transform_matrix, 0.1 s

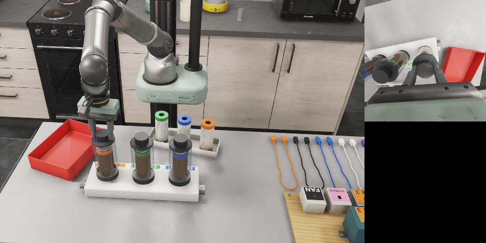R 651 -113 213, 0 0 -100, -9 -100 0, 41. Base. Camera 1514 161 911, -81 -3 -59, -5 100 2
matrix: 0.996 -0.091 -0.001 0.651 -0.091 -0.996 -0.001 -0.113 -0.001 0.001 -1.000 0.213; gripper: 0.041
base: 0.000 0.000 0.000

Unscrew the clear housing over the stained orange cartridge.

matrix: 0.996 -0.091 -0.001 0.652 -0.091 -0.996 -0.001 -0.113 -0.001 0.001 -1.000 0.215; gripper: 0.055
